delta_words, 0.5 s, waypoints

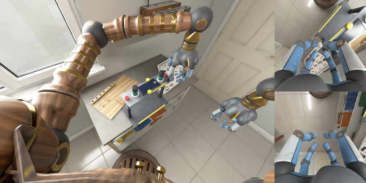R 478 555 221, 0 100 0, 19 0 98, 38, tips 0 -29 179, 28 0 179, 0 29 178, -28 0 179. L 226 412 429, 0 100 1, -85 1 -53, 34, tips 0 27 179, 26 0 179, 0 -27 179, -26 0 178. Base. Camera 805, 0 79 61, 100 0 0

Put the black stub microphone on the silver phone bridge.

R left 1 down 1 tipaway 0 open 1t500500500i501500500m500499499r501500500 L right 5 up 28 near 87 tipnear 1t500500500i500500500m500500500r500500500 B500500500
